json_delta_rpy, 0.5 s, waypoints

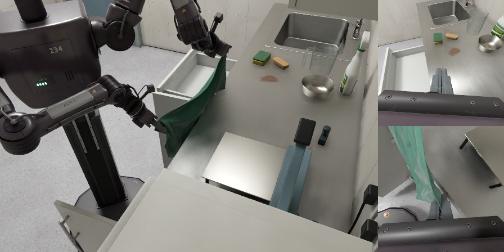R 217 303 999, 21 57 -80, 93 15 35, 2. L 71 618 1185, -45 67 -59, 87 47 -14, 0. Camera 1027 155 1788, -69 22 -69, 34 94 -4

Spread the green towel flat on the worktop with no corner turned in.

{"right": {"position": {"x": -0.3, "y": -0.1, "z": 0.1}, "rotation": {"roll": 0.0, "pitch": -0.1, "yaw": 0.1}, "grip": 0.00}, "left": {"position": {"x": -0.3, "y": -0.4, "z": 0.4}, "rotation": {"roll": 0.1, "pitch": 0.0, "yaw": 0.0}}}
